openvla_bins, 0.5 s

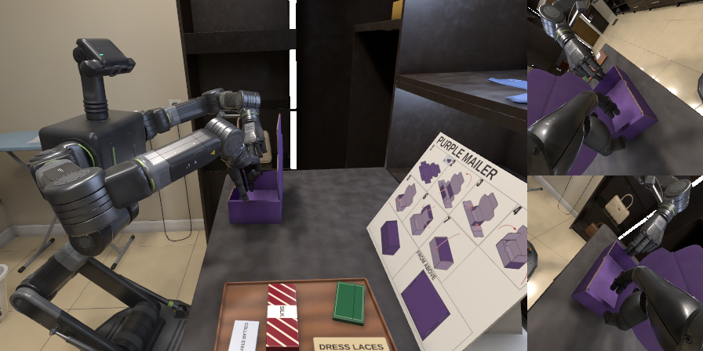R -47 46 903, 25 89 39, 8 -42 90, 41, tips 15 19 124, 23 75 125, 6 75 125, -10 41 67, -21 39 59. L -30 -38 1100, 24 91 33, 8 -35 93, 41, tips 15 -19 124, 23 -74 126, 6 -75 125, -10 -40 66, -22 -39 60. Base. Camera 484, -4 -92 -39

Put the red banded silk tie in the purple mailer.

125 120 105 131 141 143 109 128 128 128 128 128 128 128 128 128 128 128 128 128 128 128 126 104 143 124 105 133 108 128 128 128 128 128 128 128 128 128 128 128 128 128 128 128 128 128 128
